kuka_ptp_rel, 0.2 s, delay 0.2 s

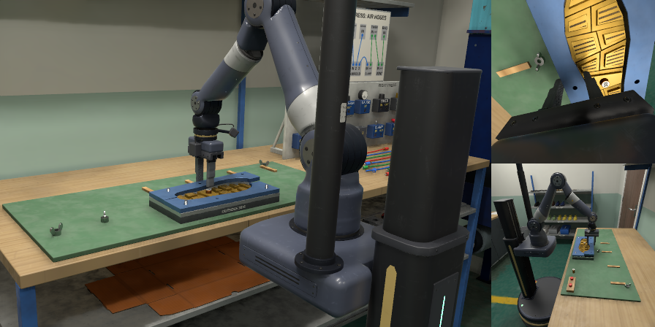R joints -3 40 92 0 49 93, 502 23 65, 0 0 -100, -100 0 0, 42. Torso joints 522. Base. Camera -616 796 457, 75 -62 -24, -63 -78 4

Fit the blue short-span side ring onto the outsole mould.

PTP_REL {A1 0.08, A2 -0.83, A3 -0.20, A4 0.00, A5 1.03, A6 -0.08}
GRIP(29.6)
